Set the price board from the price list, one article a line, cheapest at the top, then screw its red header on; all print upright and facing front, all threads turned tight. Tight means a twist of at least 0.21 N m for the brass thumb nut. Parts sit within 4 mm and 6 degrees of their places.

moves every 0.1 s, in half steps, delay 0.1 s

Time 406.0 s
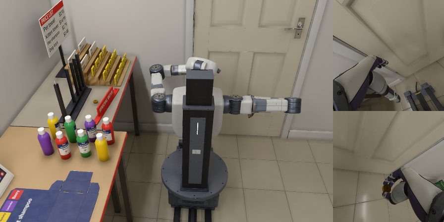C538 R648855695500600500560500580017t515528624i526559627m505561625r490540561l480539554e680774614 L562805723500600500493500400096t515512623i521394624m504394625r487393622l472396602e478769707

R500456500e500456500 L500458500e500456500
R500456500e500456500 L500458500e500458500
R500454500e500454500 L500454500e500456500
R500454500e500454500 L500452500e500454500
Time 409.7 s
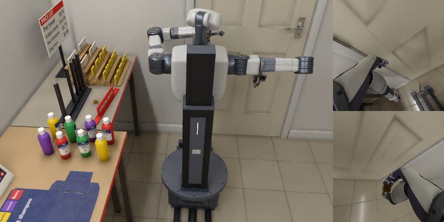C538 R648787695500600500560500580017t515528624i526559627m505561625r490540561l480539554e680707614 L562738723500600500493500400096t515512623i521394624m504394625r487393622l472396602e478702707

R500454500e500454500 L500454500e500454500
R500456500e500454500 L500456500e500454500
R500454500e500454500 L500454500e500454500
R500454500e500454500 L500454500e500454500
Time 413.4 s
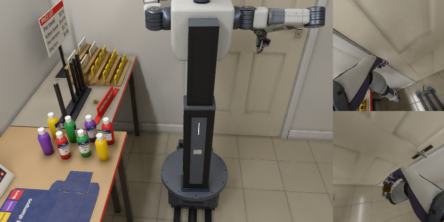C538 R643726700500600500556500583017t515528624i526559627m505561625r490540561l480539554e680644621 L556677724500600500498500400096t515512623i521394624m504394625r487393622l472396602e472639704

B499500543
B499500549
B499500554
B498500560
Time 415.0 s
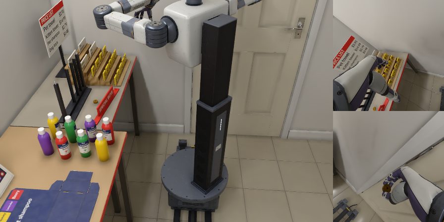C538 R539726742500600500479500598017t515528624i526559627m505561625r490540561l480539554e621643713 L461677696500600500571500429096t515512623i521394624m504394625r487393622l472396602e418639621

B498502584
B498502582
B499502581
B500503577
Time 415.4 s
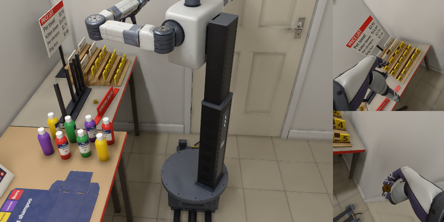C538 R503726736500600500455500589017t515528624i526559627m505561625r490540561l480539554e589643729 L439677672500600500586500449096t515512623i521394624m504394625r487393622l472396602e415639589

B499502573
B499502571
B500502567
B500502562
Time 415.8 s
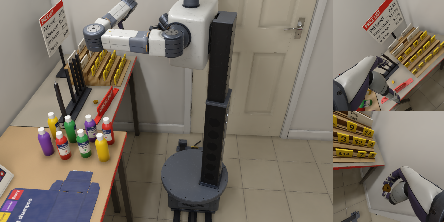C538 R472726724500600500436500577017t515528624i526559627m505561625r490540561l480539554e558644737 L424677647500600500595500470096t515512623i521394624m504394625r487393622l472396602e420639561

B499502557
B499501551
B500501546
B501501540
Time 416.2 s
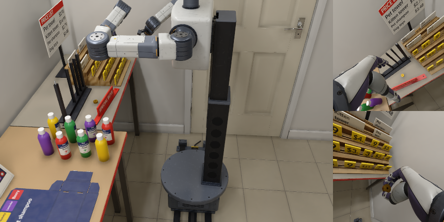C538 R451726710500600500424500565017t515528624i526559627m505561625r490540561l480539554e533644737 L417677626500600500599500487096t515512623i521394624m504394625r487393622l472396602e427639541

B500501533
B500501527
B500501521
B500500514
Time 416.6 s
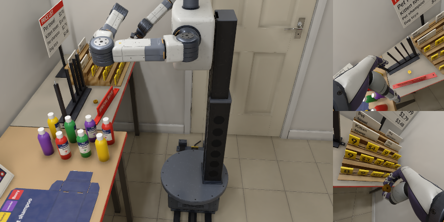C538 R440726700500600500418500557017t515528624i526559627m505561625r490540561l480539554e518644736 L414677613500600500600500497096t515512623i521394624m504394625r487393622l472396602e433639529

B500500507
B500499506
B500497514
B499494528
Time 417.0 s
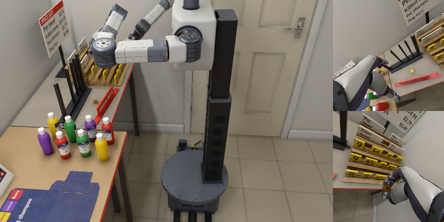C538 R436726697500600500416500554017t515528624i526559627m505561625r490540561l480539554e514643735 L414677609500600500600500500096t515512623i521394624m504394625r487393622l472396602e435639526

B499490543
B499488555
B497486564
B496485571
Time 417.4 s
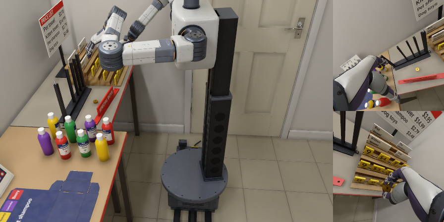C538 R426726688500600500410500544017t515528624i526559627m505561625r490540561l480539554e498643735 L413677599500600500599500512096t515512623i521394624m504394625r487393622l472396602e444639519

B496483575
B495484574
B494485572
B494487566
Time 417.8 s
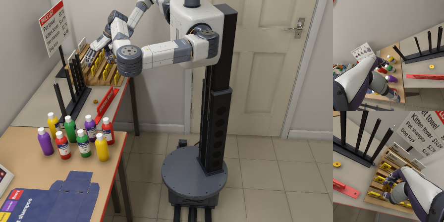C538 R409726669500600500403500523017t515528624i526559627m505561625r490540561l480539554e470643730 L416677579500600500594500533096t515512623i521394624m504394625r487393622l472396602e464639507

B494488558
B495491547
B496494535
B497497520
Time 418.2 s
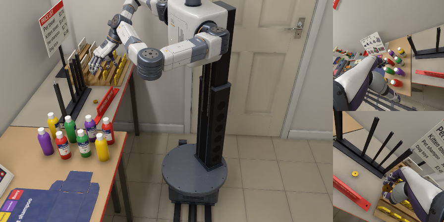C538 R401726651500600500400500506017t515528624i526559627m505561625r490540561l480539554e450643722 L423677563500600500587500549096t515512623i521394624m504394625r487393622l472396602e483639501

hold
hold
hold
hold
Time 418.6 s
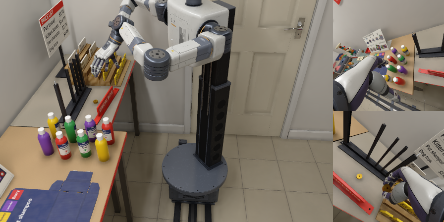C538 R400726647500600500400500502017t515528624i526559627m505561625r490540561l480539554e446643720 L426677560500600500586500552096t515512623i521394624m504394625r487393622l472396602e487639501

hold
hold
R493526496500496500500 L508500484
R481558490500492500500 L515500467
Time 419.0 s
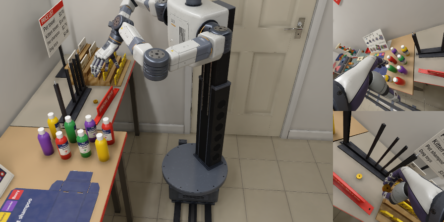C538 R400726647500600500400500502017t515528624i526559627m505561625r490540561l480539554e446643720 L425677560500600500586500552096t515512623i521394624m504394625r487393622l472396602e487639501

R472588486500488500500 L520500456
R469600483500488500500 L520502456
R474608486500488500500 L520502456
R481608490500490500500 L520500456
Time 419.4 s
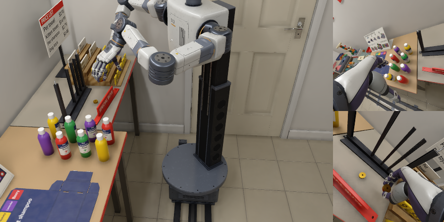C538 R394744644500600500400500495017t515528624i526559627m505561625r490540561l480539554e439647714 L429677552500600500586500552096t515512623i521394624m504394625r487393622l472396602e492640495

R488598495e461538452 L520498458
R495580497500498500500 L519498462
R500554498 L513500476
R502534501
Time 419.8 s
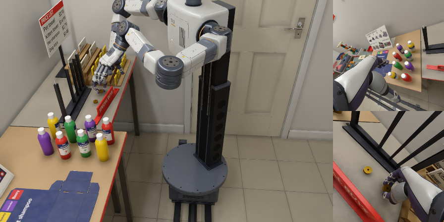C538 R392762643500600500400500491017t515528624i526559627m505561625r490540561l480539554e431655704 L433677544500600500586500552096t515512623i521394624m504394625r487393622l472396602e499640488

R500514502 L500500500
hold
hold
hold
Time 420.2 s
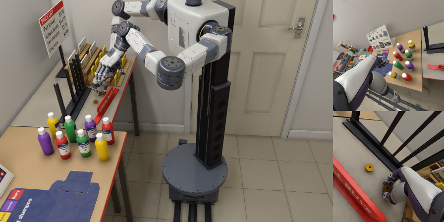C538 R392765643500600500400500491017t515528624i526559626m505561625r490540561l480539554e430657703 L433677544500600500586500552096t515512623i521394624m504394625r487393622l472396602e500641487

hold
hold
Rt501514496i498494498m500494497l500499500
Rt500499500i500499500m500499500l500500499
Rt500498500i500502500m500502500l500501500
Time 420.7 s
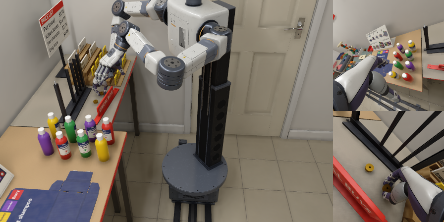C538 R392765643500600500400500491018t515527624i526559626m505561625r490540561l480538554e430657703 L433677544500600500586500552096t515512623i521394624m504394625r487393622l472396602e500641487

Rt500497500i500505500m500504500l500501500
Rt501492499i501516499m500511499r500500501l500500502
R498502500i500517499m500511500r500500502
Rt500497500i499514498m501506500
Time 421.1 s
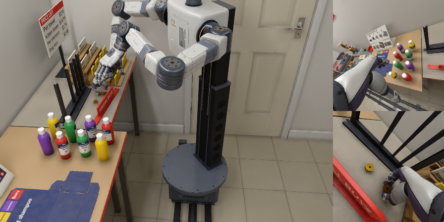C538 R392765643500600500400500491028t515522624i526564626m505566625r490541562l479539555e430657703 L433677544500600500586500552096t515512623i521394624m504394625r487393622l472396602e500641487

Rt500503500i497507498r500500502l500500502
Ri498500500r500500502
Rt500504500i499501501m500499500r500500503l500501503
Rt501511499i500496501m500495499r499500500l500501501
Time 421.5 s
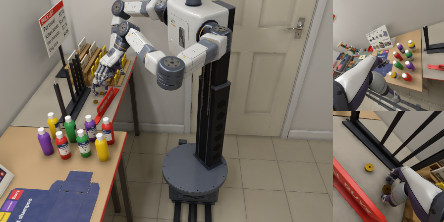C538 R392765643500600500400500491039t515521624i524577624m506572625r491541564l479538557e430657703 L433677544500600500586500552096t515512623i521394624m504394625r487393622l472396602e500641487

Rt501519495i499491499m500491497r499500497l500501498
R500484500t502521494i499489498m500491497r500500497
R500456500t499491501i500499500m500504501r500500502l500500502
R498424500t498486503m500504502r500500502l500500502
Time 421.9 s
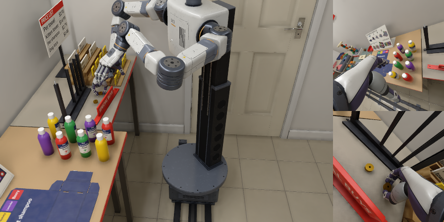C538 R392764643500600500400500491021t517533622i523569624m506568624r490541563l478540556e430657703 L433677544500600500586500552096t515512623i521394624m504394625r487393622l472396602e500641487

R499402502t498485503i501503502m500505502r500500502
R492392510500502500500t499495501i501501501m500502501r500500501l501500501
R486392520t500501500
R479394530500504500500m500499499
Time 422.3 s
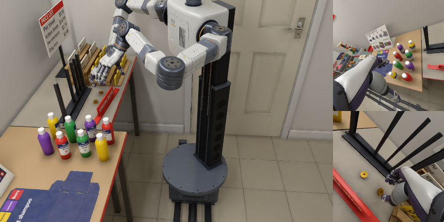C538 R392746644500600500400500492039t514519625i524572626m506573626r490540565l478540559e436649711 L433677544500600500586500552096t515512623i521394624m504394625r487393622l472396602e500641487

R474396537500504500500
R473396540500504500500
R471396542500504500500
R473396540500504500500
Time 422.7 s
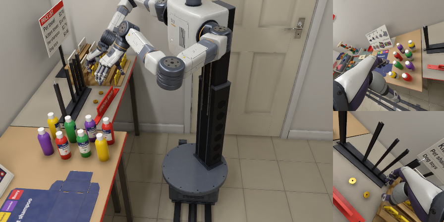C538 R387726651500600500400500494036t515521625i524572626m506572625r490541566l479539559e447643720 L433677544500600500586500552096t515512623i521394624m504394625r487393622l472396602e500641487

R473400540500504500500
R468406545500506500500e536498520
R460418555500508500500e531502515 Le498492499
R454456565500508500500e523502511
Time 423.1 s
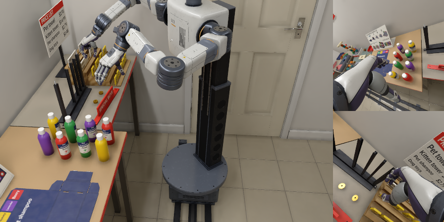C538 R381706659500600500400500497036t515521625i524572626m506572625r490541566l479539559e455641726 L433677544500600500586500552096t515512623i521394624m504394625r487393622l472396602e500641487

R450508572500508500500e509500504
R448552579500508500500e504500499
R449568577500508500500e493502496
R449570575500508500500e486500493
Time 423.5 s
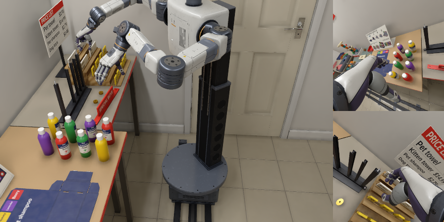C538 R372704673500600499400500503036t515521625i524572626m506572625r490541566l479539559e458641727 L433677544500600500586500552096t515512623i521394624m504394625r487393622l472396602e500640487

R452572572502510500500e479502489
R459568560
R474564537500504502500
R486550520
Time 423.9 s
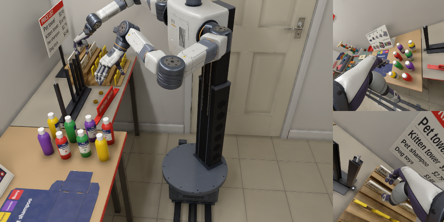C538 R362718687501600500400501508036t515521625i524572626m506572625r490541566l479539559e454642725 L433677544500600500586500552096t515512623i521394624m504394625r487393622l472396602e500640487

R496526507
hold
hold
hold
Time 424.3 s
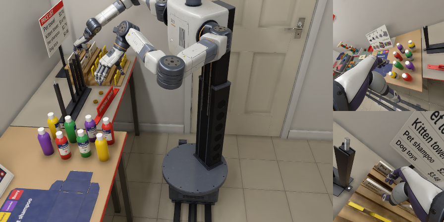C538 R361725689500600500400500509036t515521625i524572626m506572625r490541566l479539559e452642724 L433677544500600500586500552096t515512623i521394624m504394625r487393622l472396602e500640487

hold
R498510500t500506500i500494500m500495500
R499522502
R500532502t500505500i500494500m500495500
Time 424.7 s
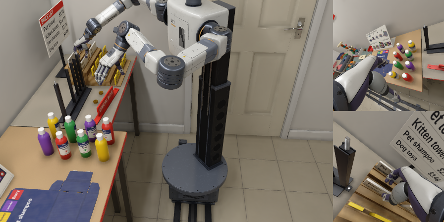C538 R361726690500600500400500509030t515524625i524569626m506569625r490541566l479539559e452642724 L433677544500600500586500552096t515512623i521394624m504394625r487393622l472396602e500640487

R500534502t500505500i500494500m500495500
R500530500t500505500i500494500m500495500
R500520500t500505500i500494500m500495500
R500510500t500505500i500494500m500495500
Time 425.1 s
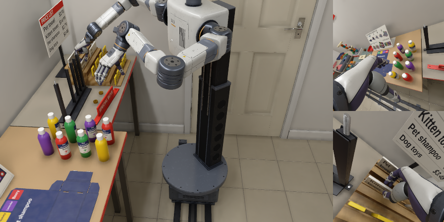C538 R360732690500600500400500509017t515531625i524561626m506563625r490541566l479539559e449643722 L433677544500600500586500552096t515512623i521394624m504394625r487393622l472396602e500640487

Rt500505500i500494500m500495500
Rt500505500i500493500m500495500
Rt500505499i499493499m500495500
Rt500501499i499498499m500495500
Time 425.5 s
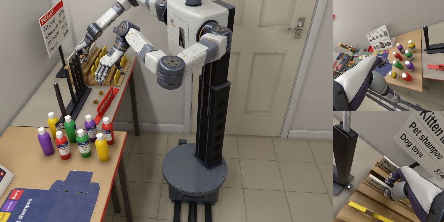C538 R360732690500600500400500509006t515535625i525555627m506557625r490541566l479539559e449643722 L433677544500600500586500552096t515512623i521394624m504394625r487393622l472396602e500640487

Rm500495500
Rt500507498i499495498m500499499
Rt501517495i498491497m499496497r500500498l500500498
Rt503525491i497488496m499492495r500500497
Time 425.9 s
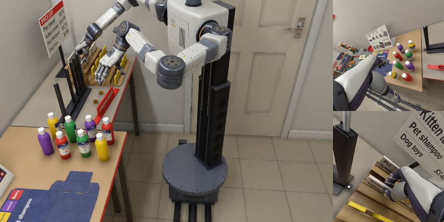C538 R360732690500600500400500509005t515535625i524554626m506554625r490541566l479539559e449643722 L433677544500600500586500552096t515512623i521394624m504394625r487393622l472396602e500640487

Rt503525490i497486495m499490495r500500497l500500497
Rr500500497
Rt503523491l501499498
Ri496489496
Rl501499499
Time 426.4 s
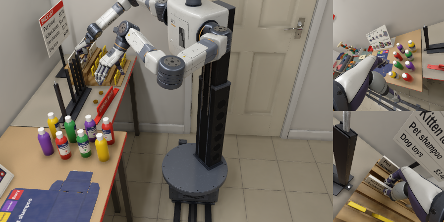C538 R360732690500600500400500509002t515536624i526553626m506554625r490540562l479539556e449643722 L433677544500600500586500552096t515512623i521394624m504394625r487393622l472396602e500640487

hold
hold
hold
hold
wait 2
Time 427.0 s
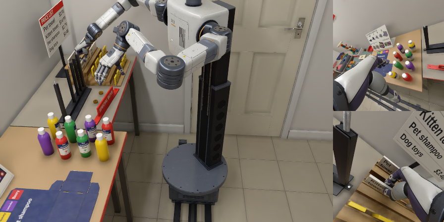C538 R360732690500600500400500509003t515537624i524554627m506554625r490540561l479538555e449643722 L433677544500600500586500552096t515512623i521394624m504394625r487393622l472396602e500640487

hold
R500468498
R500432498
R500398490
R500384484502500500500
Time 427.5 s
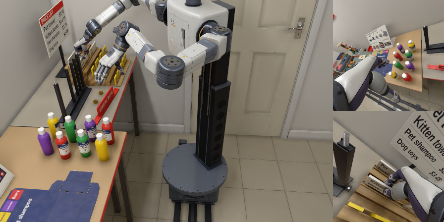C538 R360724690500600500400500509003t515537624i524554627m506554625r490540561l479538555e451642723 L433677544500600500586500552096t515512623i521394624m504394625r487393622l472396602e500640487

R500380475
R499380469
R498382466
R496388460
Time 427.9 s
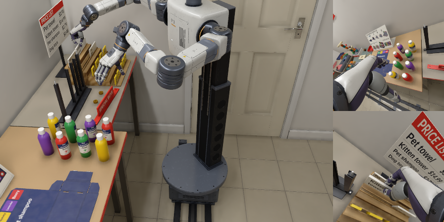C538 R360700685500600501400500509002t515537624i524554627m506554625r490540561l479538555e455641726 L433677544500600500586500552096t515512623i521394624m504394625r487393622l472396602e500640487

R496416435502500500500
R496450410
R494480386504500501500
R492492378504500501500
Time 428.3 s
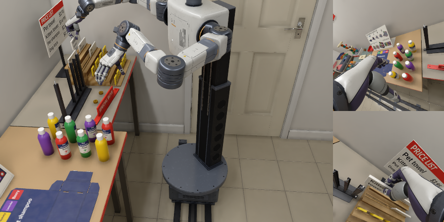C538 R360685671500600502400500509002t515537624i524554627m506554625r490540561l479538555e450640722 L433677544500600500586500552096t515512623i521394624m504394625r487393622l472396602e500640487

R493500374504500501500
R496500375
R496498377502500501500
R496498377504500501500
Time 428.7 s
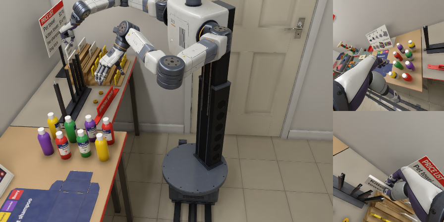C538 R359685646499600504400499509002t515537624i524554627m506554625r490540561l479538555e435641711 L433677544500600500586500552096t515512623i521394624m504394625r487393622l472396602e500640487

R494498376
R496498375504500501500
R494498376e444456399 Le500500498
R496498375502500501500e451448397
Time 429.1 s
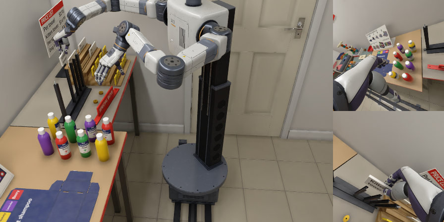C538 R358685622498600507400498509002t515537624i524554627m506554625r490540561l479538555e422642694 L433677544500600500586500552096t515512623i521394624m504394625r487393622l472396602e500640487

R494494378502500501500
R498502383504500499500
R496520419
R498538457
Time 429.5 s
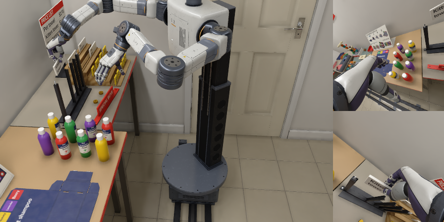C538 R357684598498600509400497509002t515537624i524554627m506554625r490540561l479538555e413635672 L433677544500600500586500552096t515512623i521394624m504394625r487393622l472396602e500640487

R500532490500500502500
hold
hold
hold
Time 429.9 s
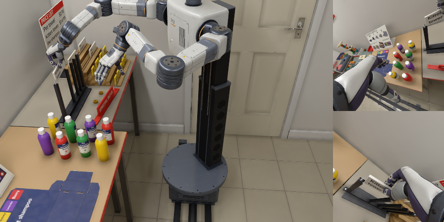C538 R356690595498599510401497509002t515537624i524554627m506554625r490540561l479538555e412638667 L433677544500600500586500552096t515512623i521394624m504394625r487393622l472396602e500640487

hold
hold
R499504504496500501500
R500506508493500504500
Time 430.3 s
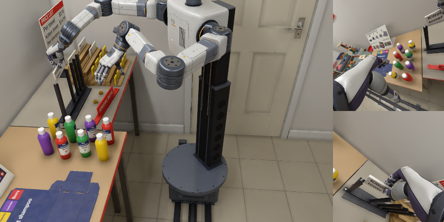C538 R356690595498599510400497509002t515537624i524554627m506554625r490540561l479538555e412638667 L433677544500600500586500552096t515512623i521394624m504394625r487393622l472396602e500640487

R501512506
R500516502
R500518498
R499516496
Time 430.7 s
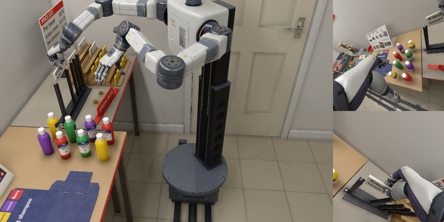C538 R356692596496600507401495509002t515537624i524554627m506554625r490540561l479538555e412639669 L433677544500600500586500552096t515512623i521394624m504394625r487393622l472396602e500640487

R499510494
R500506492498502500500
R500504498492502502500
R501508504488500501500
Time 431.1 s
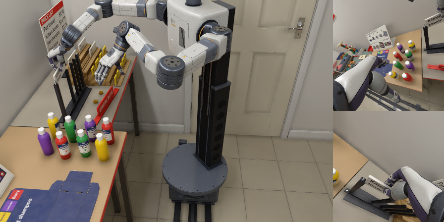C538 R356694595496600506401495510002t515537624i524554627m506554625r490540561l479538555e412640668 L433677544500600500586500552096t515512623i521394624m504394625r487393622l472396602e500640487

R502512510486500501500
R502516510486500501500
R501526506
R499540504e501508504
